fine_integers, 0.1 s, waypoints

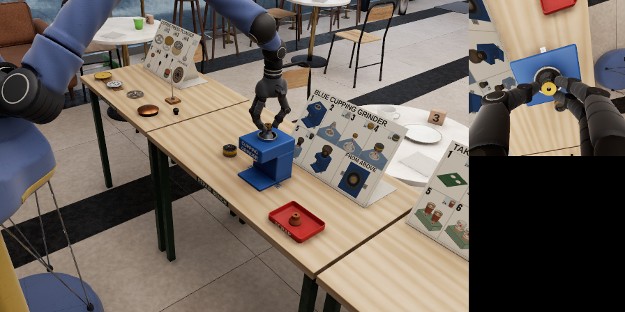R 526 -801 1004, 0 -1 -100, -64 77 -1, 25, tips 0 -24 176, 15 24 178, -15 23 177. Base. Camera -725 -1130 1683, 79 29 -53, 36 -93 2
52576,-80090,100438,10658,-29548,88,2481,0,-2407,17558,1517,2366,17774,-1517,2283,17727,0,0,0

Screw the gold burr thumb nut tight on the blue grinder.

52611,-79949,100421,17151,-26327,64,2735,0,-2607,17658,1517,2368,17685,-1517,2436,17823,3,21,2
